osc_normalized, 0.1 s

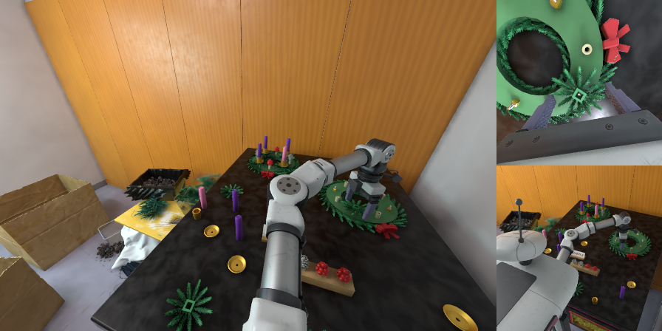R 853 -192 55, 0 0 -100, -91 -41 0, 92. Base. Head 19 28. Camera 256 30 487, 83 29 -47, 33 -94 0

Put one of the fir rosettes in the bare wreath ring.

[0.000, 0.000, -0.025, 0.000, 0.000, 0.000, -0.64, 0.000, 0.000, 0.000, 0.000, 0.000]
